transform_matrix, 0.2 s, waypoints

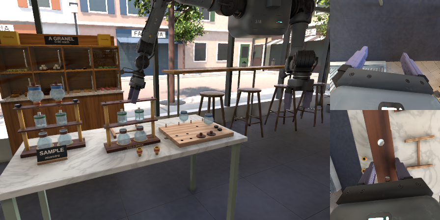R 73 -783 974, 8 -31 -95, -97 -24 0, 53. L 390 -50 967, 0 0 -100, 0 100 0, 94. Base. Camera 1110 -819 1181, -95 20 -25, 21 98 -2
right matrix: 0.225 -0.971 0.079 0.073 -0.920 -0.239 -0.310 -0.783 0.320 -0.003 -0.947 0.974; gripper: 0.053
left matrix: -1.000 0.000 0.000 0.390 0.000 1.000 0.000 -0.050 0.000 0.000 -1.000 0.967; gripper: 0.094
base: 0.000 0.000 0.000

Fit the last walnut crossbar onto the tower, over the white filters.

right matrix: 0.225 -0.972 0.072 0.074 -0.921 -0.236 -0.309 -0.783 0.317 0.003 -0.948 0.973; gripper: 0.042
left matrix: -1.000 0.000 0.000 0.389 0.000 1.000 0.000 -0.050 0.000 0.000 -1.000 0.967
